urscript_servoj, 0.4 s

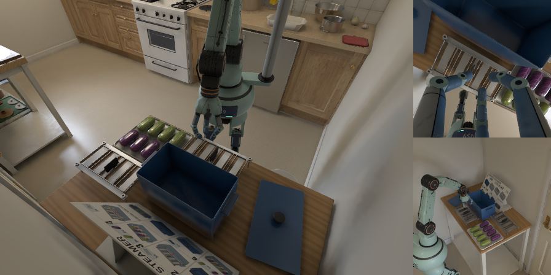R joints 5 10 116 -1 32 110, 473 -43 195, 27 -4 -96, -40 -92 -8, 33, tips 0 -28 147, 19 11 147, -19 11 147. Torso joints 303. Base. Camera 1013 41 750, -68 -10 -72, -15 99 0
servoj([0.0816, 0.1790, 2.0287, -0.0166, 0.5528, 1.9214])
rq_move(196)
set_thumb([0.000, -0.028, 0.147])
set_index([0.019, 0.011, 0.147])
set_middle([-0.019, 0.011, 0.147])
set_torso([0.303])
set_base([0.000, 0.000, 0.0000])

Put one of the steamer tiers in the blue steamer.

servoj([-0.0101, 0.3086, 2.0138, -0.0903, 0.5930, 2.0590])
rq_move(211)
set_thumb([0.000, -0.021, 0.147])
set_index([0.018, 0.010, 0.147])
set_middle([-0.018, 0.010, 0.147])
